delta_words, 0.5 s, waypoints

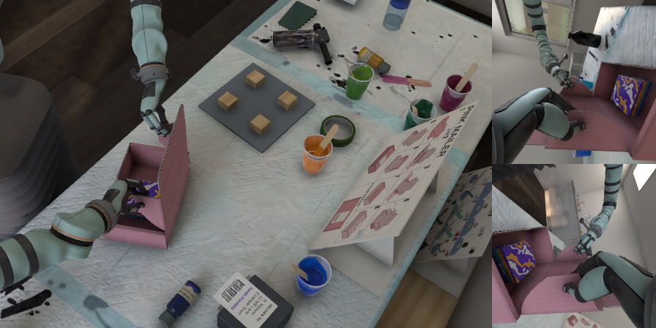R -173 913 528, 56 79 24, 1 -30 95, 0, tips 15 35 103, 17 45 105, 3 44 104. L -141 914 716, 46 79 -41, 30 30 91, 0, tips 14 -33 103, 17 -43 104, 2 -42 103. Base. Camera 1089, 4 82 57, 100 -5 0

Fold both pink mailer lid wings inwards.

R right 1 away 3 ccw 1t501528484i499477486m500495497 L near 3 tipnear 1 cw 1t500472484i499523486m502507496 B500500500
